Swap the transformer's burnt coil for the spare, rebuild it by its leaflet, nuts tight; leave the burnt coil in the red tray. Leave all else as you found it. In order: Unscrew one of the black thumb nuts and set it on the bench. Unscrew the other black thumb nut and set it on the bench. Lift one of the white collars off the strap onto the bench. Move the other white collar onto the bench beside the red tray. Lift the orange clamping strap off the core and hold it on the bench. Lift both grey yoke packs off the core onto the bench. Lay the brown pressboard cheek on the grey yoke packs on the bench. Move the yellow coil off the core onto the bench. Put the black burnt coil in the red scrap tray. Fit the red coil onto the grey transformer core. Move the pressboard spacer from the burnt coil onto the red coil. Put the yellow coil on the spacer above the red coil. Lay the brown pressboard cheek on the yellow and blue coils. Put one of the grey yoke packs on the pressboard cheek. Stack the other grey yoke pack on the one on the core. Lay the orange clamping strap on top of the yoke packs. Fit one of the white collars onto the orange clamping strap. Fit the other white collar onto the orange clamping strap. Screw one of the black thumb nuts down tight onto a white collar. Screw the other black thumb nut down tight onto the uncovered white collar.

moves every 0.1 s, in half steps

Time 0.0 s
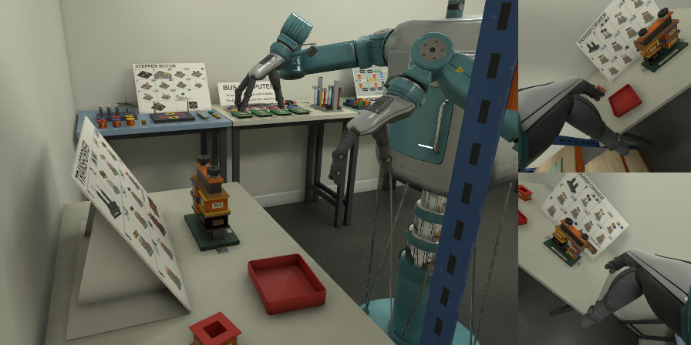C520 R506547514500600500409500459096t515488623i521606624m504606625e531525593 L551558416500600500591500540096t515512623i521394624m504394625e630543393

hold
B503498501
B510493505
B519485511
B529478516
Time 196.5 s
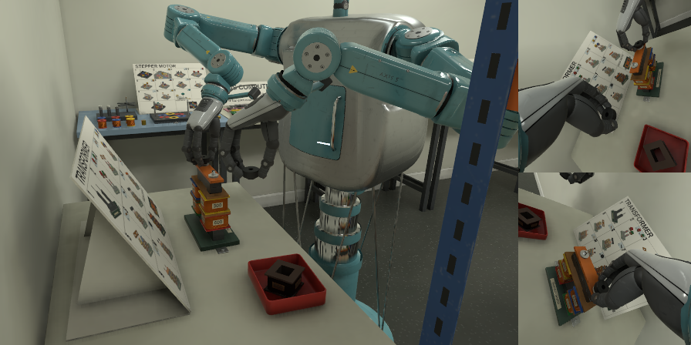C520 R473570468500600500446500416026t516526624i521566626m504566626e449496547 L501555409500600500595500470023t515474624i521435625m505436625e592526397

R500502500500558500500t500505500e516502451
R500500498500586500500t500506499i500493499m500495499
R500500498500596500500t502512497i500488497m500493498e536504419
R500500498500576500500t503519494i499484495m500491497
R500500502500538502500i499487496
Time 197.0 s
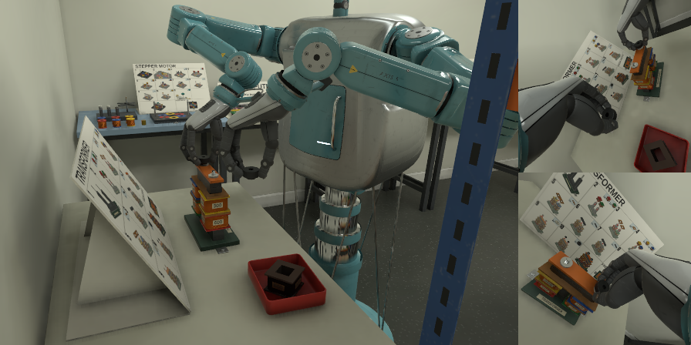C520 R473570467500600500406500466022t513528624i522564626m504567626e455497532 L501555408500600500595500470023t516474625i521435625m505436625e592526397

Rt505520494i499487496m501490497
R501500504502502500500t506519494
hold
hold
R498500502500542500500
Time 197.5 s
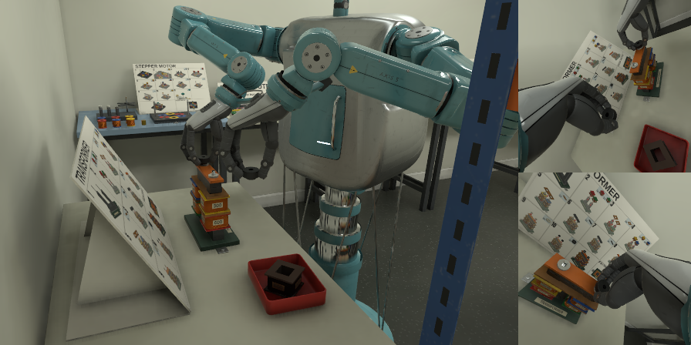C520 R473570467500600500404500471021t513529624i522564626m504567626e456498530 L501556409500600500595500470023t516474625i521435625m505436625e592526397

R498500502500578500500
R500500502500562500500t508519494
R501500504502526500500
Rt513519494m500488496
hold
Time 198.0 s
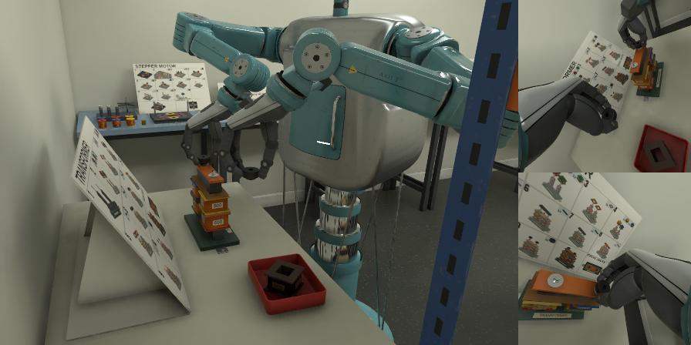C520 R473570467500600500400500508021t509529624i523563625m505567626e460501523 L501556409500600500595500470023t516474625i521435625m505436625e592526397

Rt514520494
Rt503510498i498494498m500494498
Rt492499500i500501500m501500500
Rt492498500i500501500m500501500
Rt494497500i500502500m500501500
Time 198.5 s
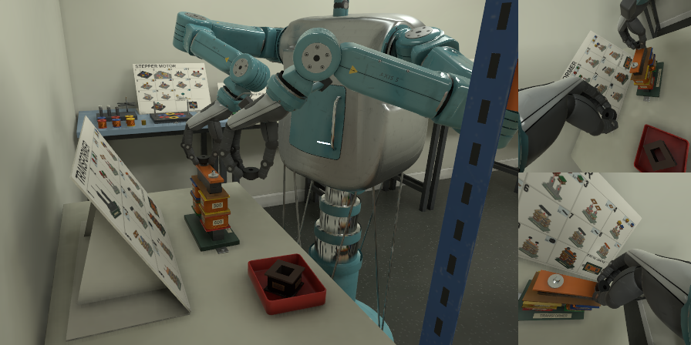C520 R473570467500600500400500508024t513528624i523564626m505569627e460501523 L501556409500600500595500470023t516474625i521435625m505436625e592526397

Rt496497500i500502500m500502500
Rt498497500i500502500m500502500
R500500502t501492500i499509499m500507499
Rt504493500i499511499
Ri498509499
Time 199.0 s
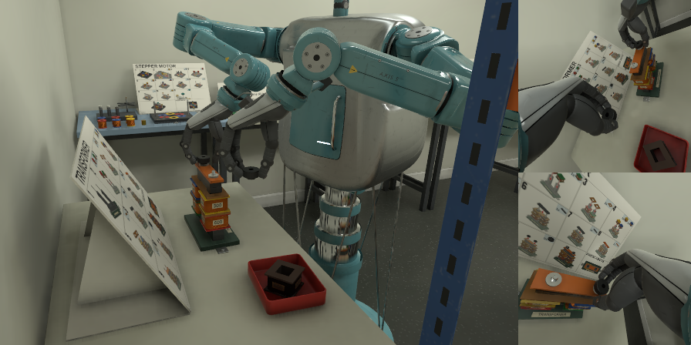C520 R473570468500600501400500508038t511521624i523573625m505575626e460501523 L501555409500600500595500470023t516474625i521435625m505436625e592526397

Rt503498500i499503500m500501499
Rt502499500i499499500
hold
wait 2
R500490500 L497500505500494500500
R500468500 L492502513500484500500
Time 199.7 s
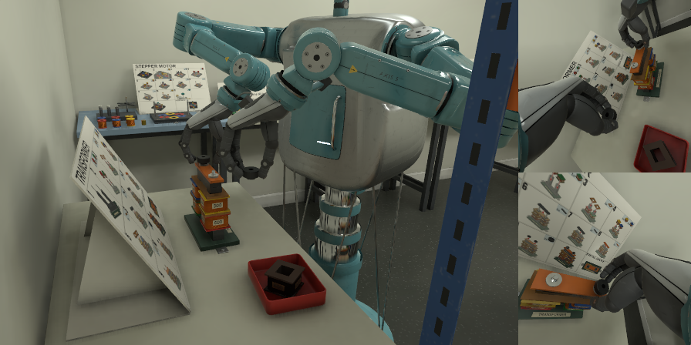C520 R473569467500600501400500508042t514519624i521576625m505575625e460501523 L501556409500600500596500471023t516474625i521435625m505436625e592526397

R499452504498496500500t501494500i500506500m500506500e496468513 L488504524500474500500
R496446515498490500500t501488500i500511500m500512500e490460526 L485504533500468500500
R491454530500482500500t500483500i500516500m500516500e482460541 L481504535500464500500t500490497
R485462543502472500500t500486500i500513500m500514500e471466561 L479502536500462500500t500489497i500506498
R480472552502464500500t500491500i500508500 L482504537500462500500t500487497i500507498m500506498
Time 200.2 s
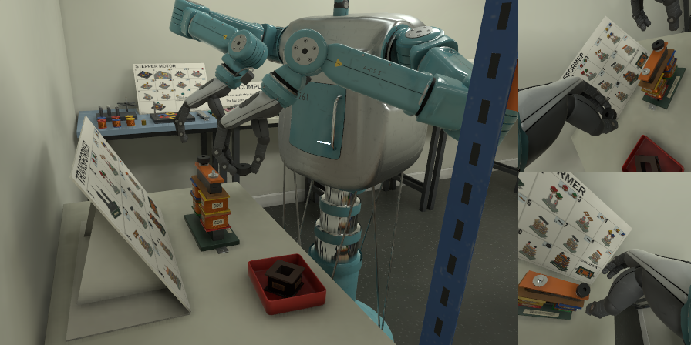C520 R471557473500600500400500495073t515503624i521591625m505591625e456492532 L497557417501600500600499500023t516473625i521435625m505436625e588527398

R481474556500462500500 L481504535500462502500t500487497
R481474556500462500500 L481504535500462502500
R483476555500462500500 L481504535500462500500
R481476556500462500500 L481504535500460500500
R481476556502462500500 L481506535500460500500
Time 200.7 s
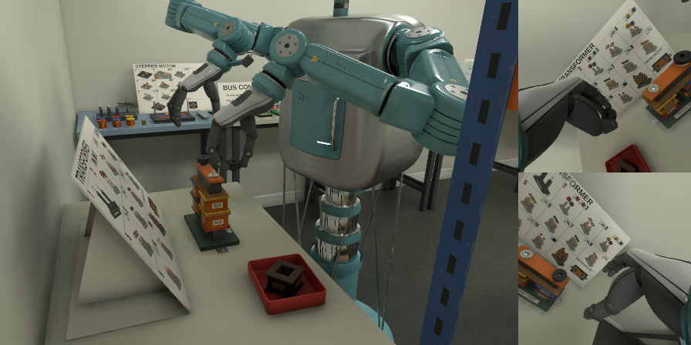C520 R466551487499600500408499462080t515499624i521594625m504595625e448489557 L492558426500600500594500534022t515473625i521435625m504436625e577530400

R481474556502462500500 L482504537500462500500
R481474556500462498500 L481502535500462500500
R481474556500462498500 L481502535500462500500t501489497i499506498m500505498
R481476556500462500500e518512613 L481504535500462500500t501491498i499504499e435498527
R485490545500470500500 L481506535500462500500e437486526
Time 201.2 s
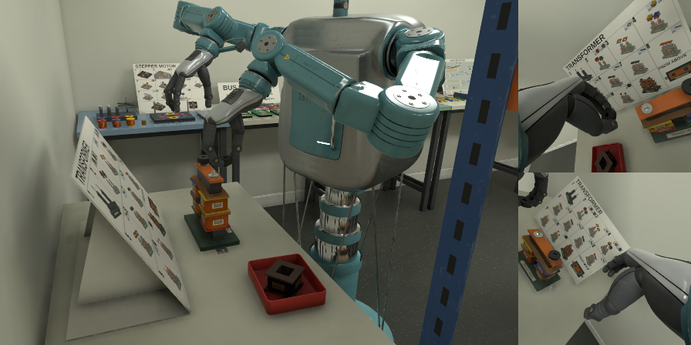C520 R461544502500600500426500432080t515499624i521594625m505595625e449491586 L487559435500600500577500564023t515473625i521435625m504437625e560533406

R492514526502482500500 L481504535500462500500i500505499e438478528
R497524509 L481504535500462500500t500489497i500506498e438478532
R498516502 L481506535500462500500t500487497i500507498e439476534
R500506500500500500500 L481506535500462500500e443466534
R500500500 L481506535500464500500m501506498e446452531
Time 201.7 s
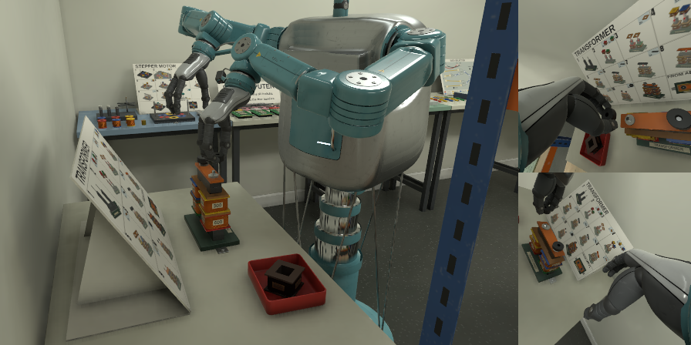C520 R460547506500600500432500427080t515499624i521594625m505595625e450494593 L482560445500600500551500586022t515473625i521435625m504437625e544526414

L486514525500472500500e461454524
L494532511500484500500e482472511
L498532502e494486503
L500518502t500491498i499504499m500504498
hold
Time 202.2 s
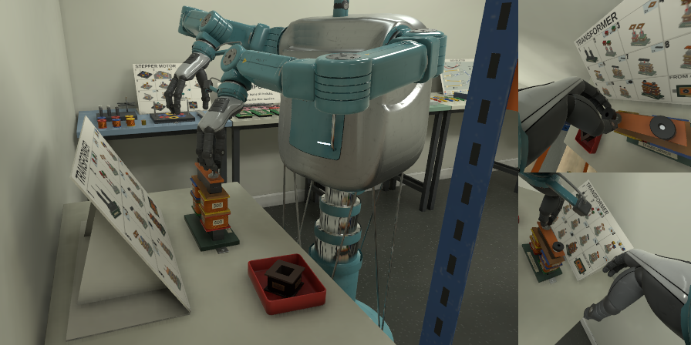C520 R460547505500600500432500427080t515499624i521594625m505595625e450494592 L480566448500600499538501592022t515473625i521435625m505436625e539519418

L500500502
hold
L500500498502500500500
L498502500504500497500
L496504501503500495500e496490503
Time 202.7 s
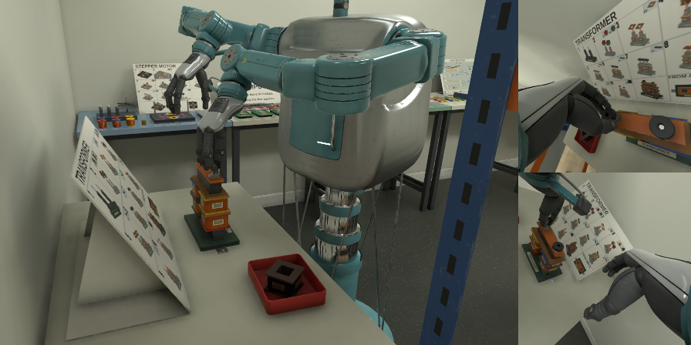C520 R460547505500600500432500427080t515499624i521594625m505595625e450494592 L480566448500600501538499592023t515473625i521435625m504436625e539520417

L498508500503500495500
L500508500
L500510500
L500508500500506500500
L500506500500538500500
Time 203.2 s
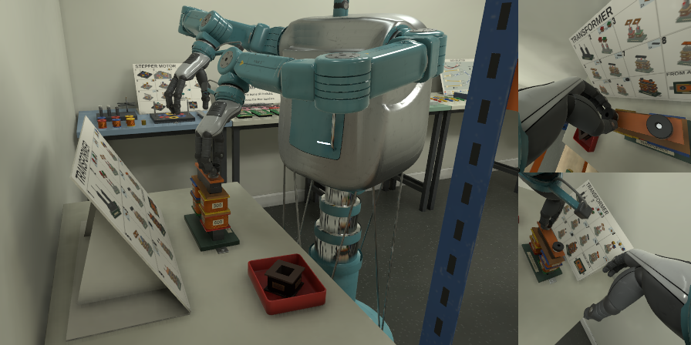C520 R460547505500600500432500427080t515499624i521594625m505595625e450494592 L480568448503600502540497592023t515474625i521435625m504436625e539519418

L500502500500574500500
L500502500500594500500t500489498i500505499e562484447
L500502502500598500500t500488497i500506498m500505498
L500502502500598500500t500486496i500507498
L500502500500598500500e565490461
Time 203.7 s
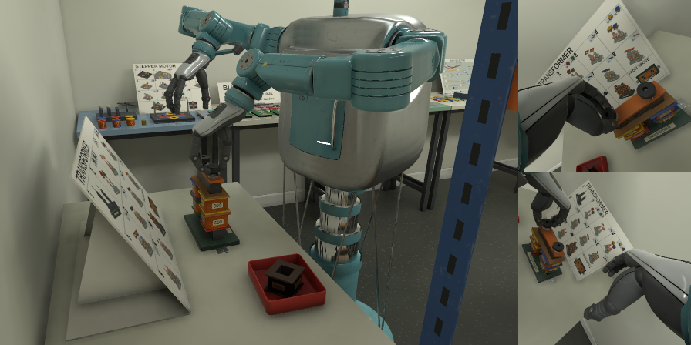C520 R460547505500600500432500427080t515499624i521594625m505595625e450494592 L480568449503600499593497538022t516473625i521435625m504437624e553516406

L502502500502596500500
L502502500502596500500t500487497
L502502500502594500500
L500502500500590500500
L500502500500590500500
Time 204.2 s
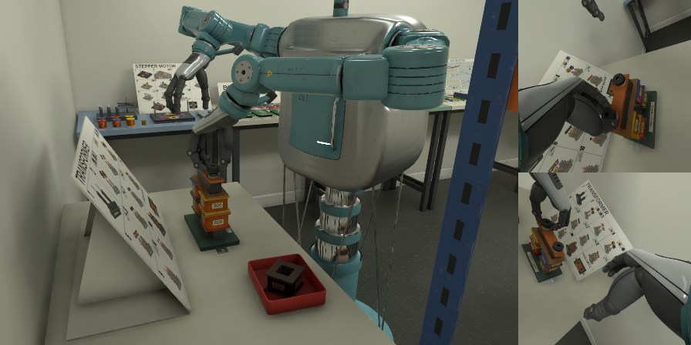C520 R460547505500600500432500427080t515499624i521594625m505595625e450494592 L480568449502600497590497456022t516473624i521435625m504437624e562515402

L500502500500592500500
L502502500500594500500
L502502500500596500500t499488497i499506498
L500502500500570500500t500495499i500503500m500502500
L500502500500532500500t500501500i501500500m500499500
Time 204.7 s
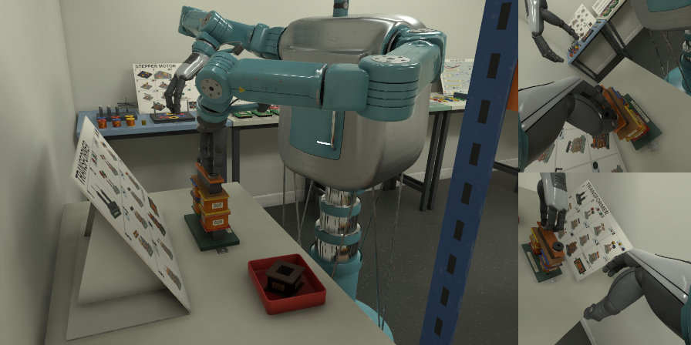C520 R460547505500600500432500427080t515499624i521594625m505595625e450494592 L480568449499600497533498406023t516473625i521435625m504437624e553520407

Lt500501500i500499500
Lt499501500i500498500m500498500
Lt500502500i500497500m500497500
Lt500504500i500496500m500496500
Lt499508499i500492500m500491500
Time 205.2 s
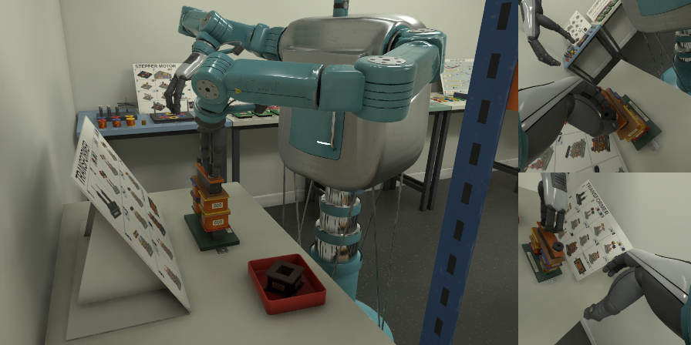C520 R460547505500600500432500427080t515499624i521594625m505595625e450494592 L480568449499600497530497405029t516477625i521432625m504433624e553520407

Lt499506500
Lt499503500m500494501
hold
hold
L491498508500486500500e502490498
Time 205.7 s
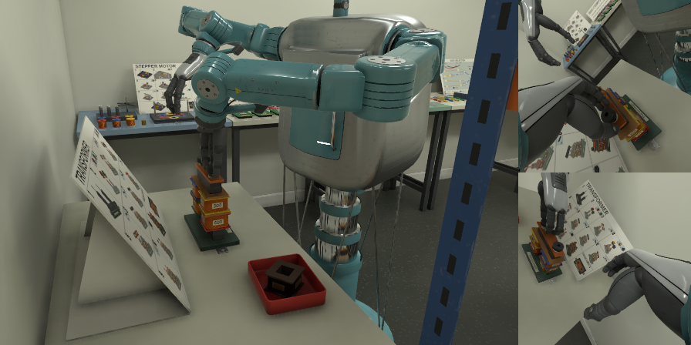C520 R460547505500600500432500427080t515499624i521594625m505595625e450494592 L480568449499600497530497405042t515482625i521425625m504425625e553520407

L482498513500470500500e502486498
L469498511500462500500
L459498511500462500500
L459500521500462500500
L469502531500462500500t500495499
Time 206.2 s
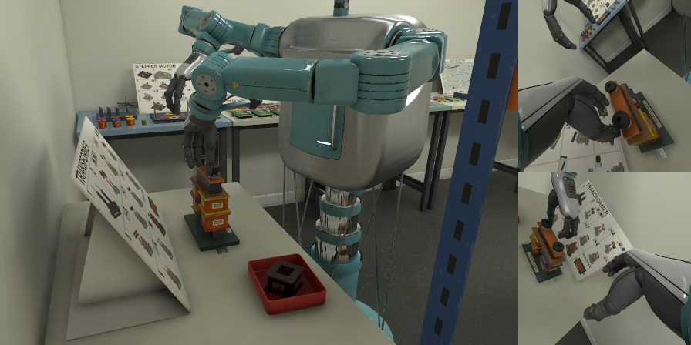C520 R460547505500600500432500427080t515499624i521594625m505595625e450494592 L472568452501600496558497419046t513486625i521425625m504425625e551517408

L492500536500460502500t502494499
L513500532500460502500t504494499
L531500515500462500500t507496500e527476481
L539504492500462500500t507501501e539478476
L531504469502460500500t505505502e543484475
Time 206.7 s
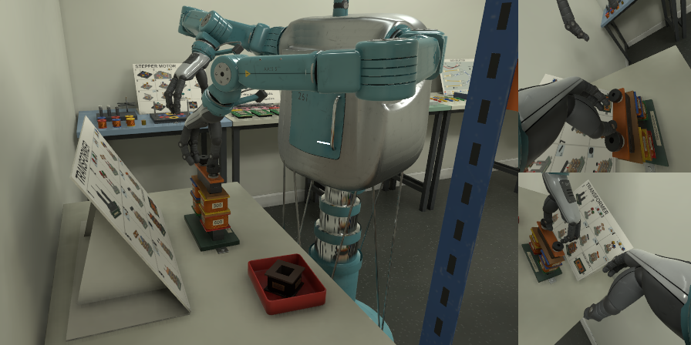C520 R460547506500600500432500427080t515499624i521594625m505595625e450494593 L475568457501600497582497443033t516473623i521425625m504425625e554512405

L519504454502460500500t502509502
L500504447500460498500t498511502
L482504450498460498500t493510501
L465502461498462500500t490506500
L456500479498462502500t489498499
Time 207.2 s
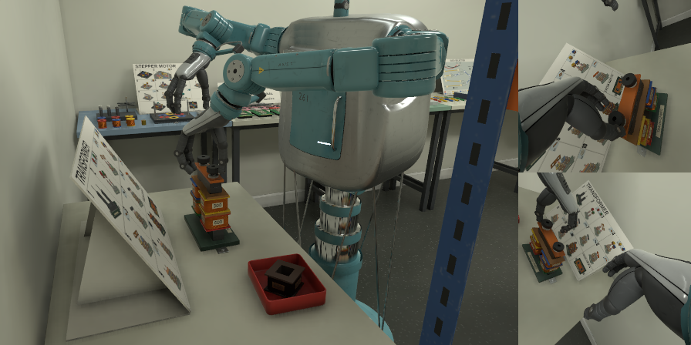C520 R460547505500600500432500427080t515499624i521594625m505595625e450494592 L474568447503600498597497475052t520492625i521425625m504425625e558511403

L458500503500462500500t492492499
L467500522500462500500t496489499
L491500530500462500500t502488500
L517500532500462500500t507491500
L536502523500474500500t510497501e504494497
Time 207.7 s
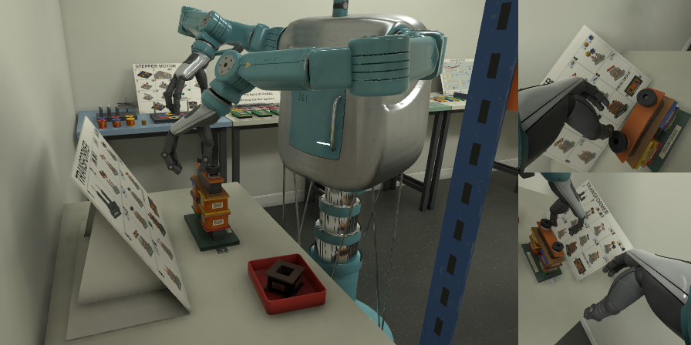C520 R460547505500600500432500427080t515499624i521594625m505595625e450494592 L469568450503600499600497508034t507474622i521425625m504425625e550511408

L544504507t509505502
L540506485t506511502
L531506469t501515503
L513506457t496516502
L495506454t491513501
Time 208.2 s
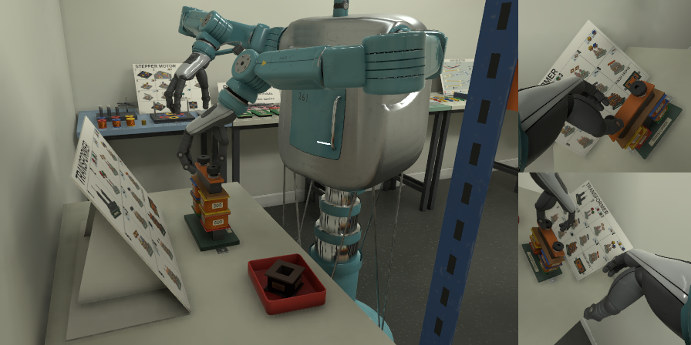C520 R460547506500600500432500427080t515499624i521594625m505595625e450494593 L476568448503600500599497513044t526483625i521425625m504425625e556510405

L474504462t490505500
L460502480t489496500
L459500507t492491500
L464500526t497487500
L486500539t503487500
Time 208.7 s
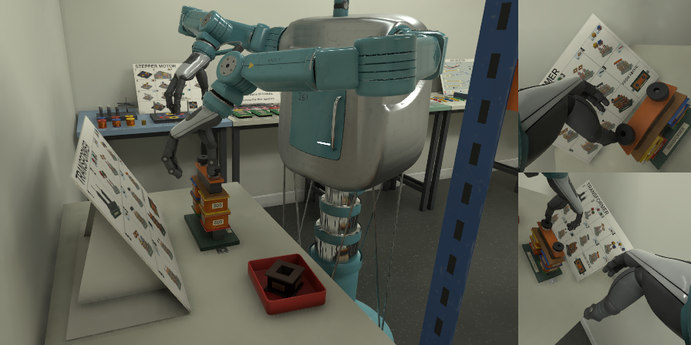C520 R460547505500600500432500427080t515499624i521594625m505595625e450494592 L469569445503600499599497513049t505488624i521425625m504425625e551511407

L511502545t509490500e487496508
L532502533t510496500
L541504516t510504501
L541506493t507509502
L536506474t502512502
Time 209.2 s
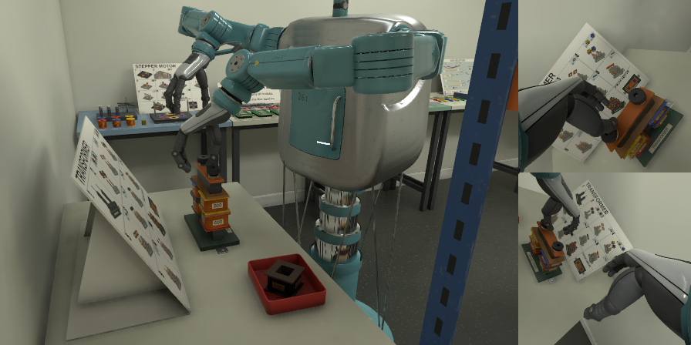C520 R460547506500600500432500427080t515499624i521594625m505595625e450494593 L474568452502600499599498513031t521471623i521425625m504425625e552511406

L518506461t497513502
L499504456t492511501
L479504459t491506501
L465502473t489498500
L457500499t492491500
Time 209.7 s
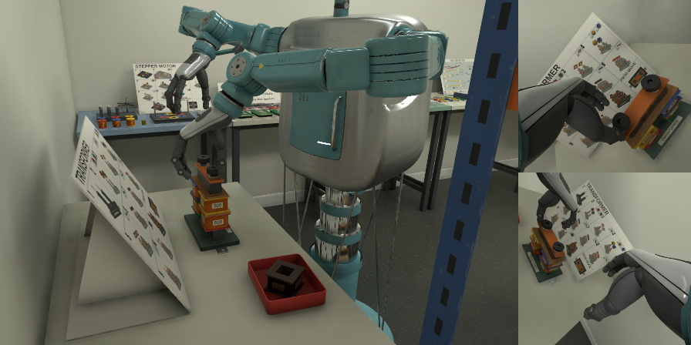C520 R460547505500600500432500427080t515499624i521594625m505595625e450494592 L473569443503600499599497513055t515495625i521425625m504425625e555511405

L458500519t496487499
L477500536t502486499e469496519
L503500544t507489500
L526502536t508495500
L540504522t508501501
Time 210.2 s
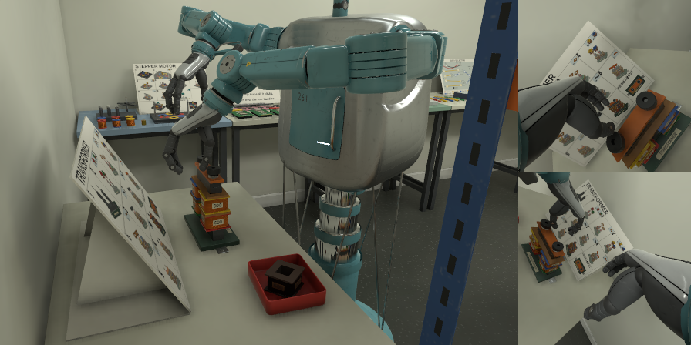C520 R460547506500600500432500427080t515499624i521594625m505595625e450494592 L470568451503600499599498513033t511473623i521425625m504425625e550511408

L542506499t506506501
L537504480t503512502
L525504464t498514502
L507504454t493514502
L485504456t490510501
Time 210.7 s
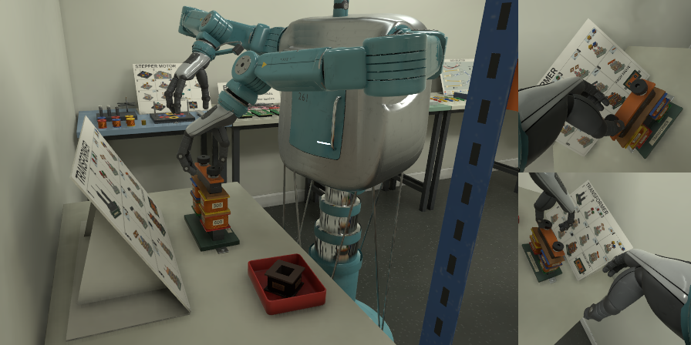C520 R460547506500600500432500427080t515499624i521594625m505595625e450494593 L476569448503600500599497513046t526486624i521425625m504425625e556511404

L468504467t489502500
L458502489t488493500e476494514
L457500511t492487500
L473498531t498484500
L495500543t505485500
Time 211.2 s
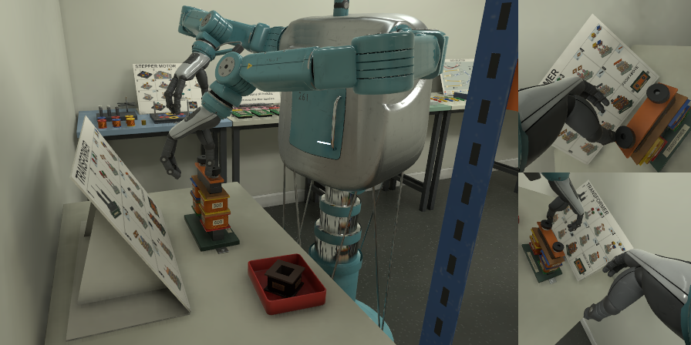C520 R460547505500600500432500427080t515499624i521594625m505595625e450494592 L468569446503600499599497513046t504486624i521425625m504425625e551510407

L519502542t510490500
L533504531t511498501
L528504524t510505501
L519504519t506510502
L523502506t503509501
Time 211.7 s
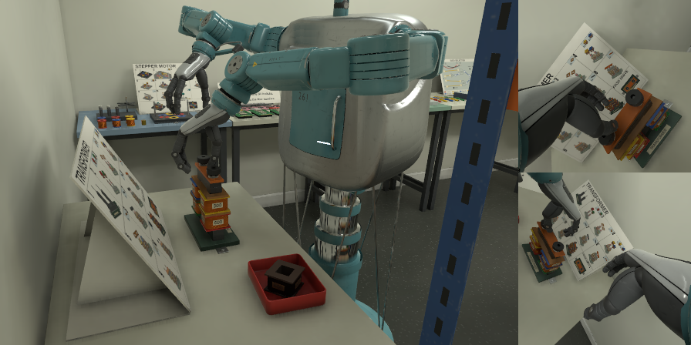C520 R460547505500600500432500427080t515499624i521594625m505595625e450494592 L473569454503600499599497513036t517476624i521425625m504425625e550511408

L533500493t499506501
L537500476501500504500t497503500
L529498469501500506500
L517498477503500504500e532496483
hold
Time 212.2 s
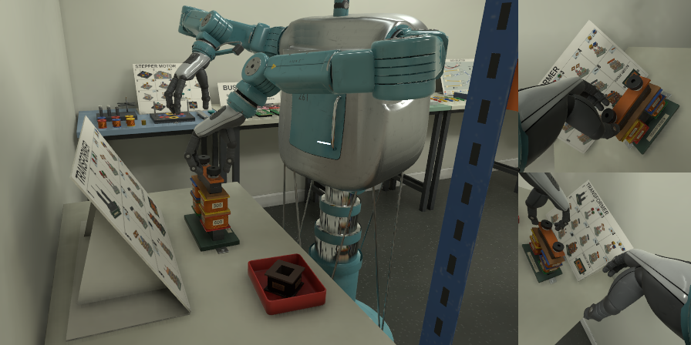C520 R460547505500600500432500427080t515499624i521594625m505595625e450494592 L480569449500600500599500513041t515481624i521425625m504425625e559511403

L500500500500500500500
hold
L500500500
L500502500t500495500i500505500m500505500
L500508500
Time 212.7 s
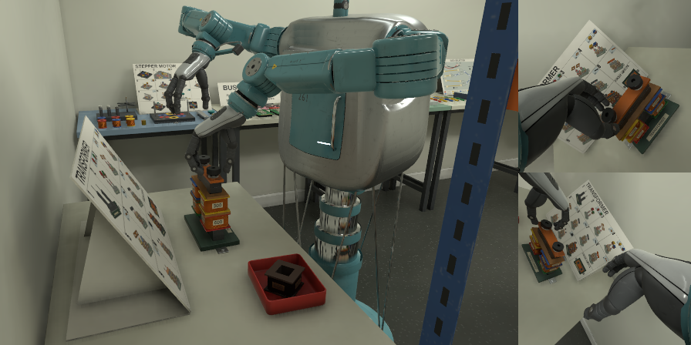C520 R460547505500600500432500427080t515499624i521594625m505595625e450494592 L480569449500600500599500513037t515479624i521427625m504427626e559511403

L500508500t500495500m500505500
Lt500496500i500505500m500505500
Lt500496500m500505500
Li500505500m500505500
Lt500496500i500505500m500506500
